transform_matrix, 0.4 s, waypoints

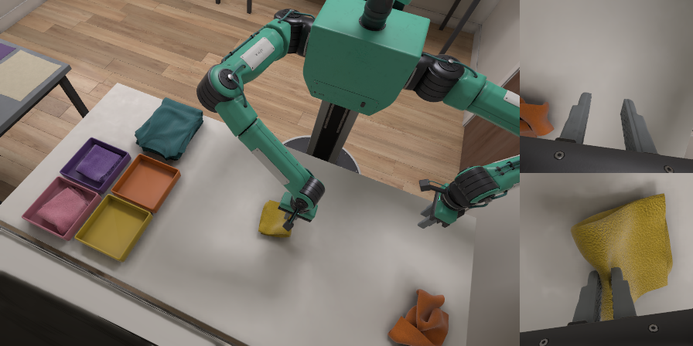R 556 -13 69, 1 -14 -99, 6 -99 14, 12. L 445 363 193, 9 -10 -99, -99 8 -9, 34. Base. Camera 977 18 1049, -47 -17 -86, -40 91 4
right matrix: 0.998 0.058 0.007 0.556 0.059 -0.988 -0.141 -0.013 -0.001 0.142 -0.990 0.069; gripper: 0.012
left matrix: -0.090 -0.992 0.086 0.445 -0.992 0.081 -0.098 0.363 0.090 -0.094 -0.991 0.193; gripper: 0.034
base: 0.000 0.000 0.000

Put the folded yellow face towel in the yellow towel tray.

right matrix: 1.000 -0.001 0.002 0.606 -0.001 -1.000 -0.018 -0.026 0.002 0.018 -1.000 0.182; gripper: 0.009
left matrix: -0.090 -0.992 0.086 0.445 -0.992 0.081 -0.098 0.363 0.090 -0.094 -0.992 0.193
